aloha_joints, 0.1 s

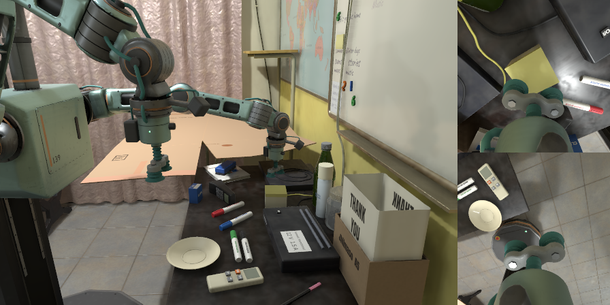R joints 160 -2 -16 106 -12 -54 -4, 500 -318 339, 0 0 -100, 0 -100 0, 40. L joints 98 -2 16 27 41 -66 -79, 736 234 119, 0 0 -100, -70 -71 1, 40. Torso joints 572. Camera 672 -828 541, -9 95 -30, 100 8 -3
[1.713, -0.031, 0.280, 0.474, 0.713, -1.154, -1.379, 1.00, 2.792, -0.034, -0.274, 1.857, -0.211, -0.944, -0.076, 1.00, 0.572]

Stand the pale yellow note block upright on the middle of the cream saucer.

[1.698, -0.030, 0.284, 0.472, 0.706, -1.142, -1.374, 1.00, 2.791, -0.034, -0.274, 1.856, -0.211, -0.944, -0.075, 1.00, 0.572]
